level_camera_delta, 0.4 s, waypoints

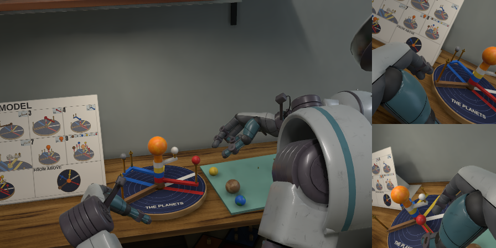R 92 587 1164, -75 58 -31, -38 0 92, 24, tips 22 28 153, 23 90 155, 9 55 90. L -163 653 978, 52 61 60, 72 5 -69, 119, tips 21 14 152, 30 -130 154, 6 -130 155. Base. Camera 757, -1 40 92, 100 2 0

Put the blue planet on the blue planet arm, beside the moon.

R574600462499537503501t500499500i500500500m500500503 L499501500500500500500t500500500i500500500m500500500
